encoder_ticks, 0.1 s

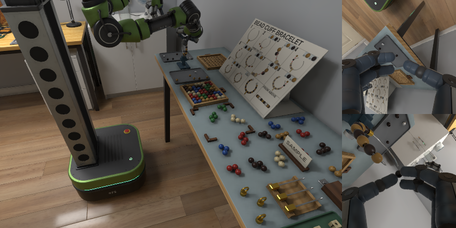R joints -10 6 95 25 -66 -123, 541 25 961, -6 85 -53, -82 26 51, 2, tips 0 -11 129, 12 10 131, -12 7 130. L joints 29 3 109 12 -88 -155, 474 343 961, 0 -50 -87, 71 61 -35, 13, tips 0 15 130, 12 -15 131, -12 -14 131. Torso joints 716. Base. Camera 190 -990 1308, 20 75 -63, 97 -26 0
1931,2118,3125,2332,1300,645,2,0,-11,129,12,10,131,-12,7,130,2378,2086,3287,2186,1048,290,13,0,15,130,12,-15,131,-12,-14,131,716,0,0,2048

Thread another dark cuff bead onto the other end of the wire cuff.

1924,2117,3118,2329,1311,648,0,0,-9,129,12,8,130,-12,8,130,2378,2086,3287,2186,1048,290,12,0,15,130,12,-15,131,-12,-14,131,716,0,0,2048
